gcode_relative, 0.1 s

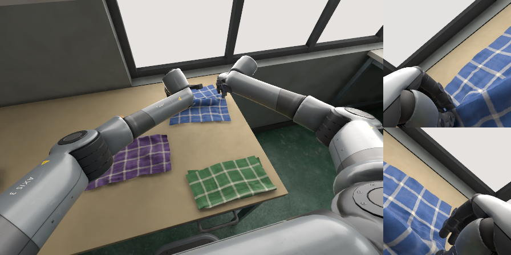R 709 -317 803, 0 0 -100, 100 1 0, 18, tips 16 30 123, 25 64 125, 6 64 124, -14 64 121. L 708 -95 800, 2 1 -100, -100 -2 -2, 0, tips 18 -46 120, 25 -59 125, 6 -57 124, -13 -53 121. Base. Head -14 52. Camera 124 -19 1352, 60 -15 -79, -24 -97 0

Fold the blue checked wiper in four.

T1 G91 G1 X-0.3 Y1.3 Z-0.7 A0.0 B0.0 C-0.2 S27.1
T1 M100 (thumb) 0.0 -1.9 0.0
T1 M100 (index) 0.2 1.6 0.0
T1 M100 (middle) 0.0 1.9 0.0
T1 M100 (ring) -0.2 1.4 0.0
T2 G91 G1 X0.2 Y-0.2 Z-0.8
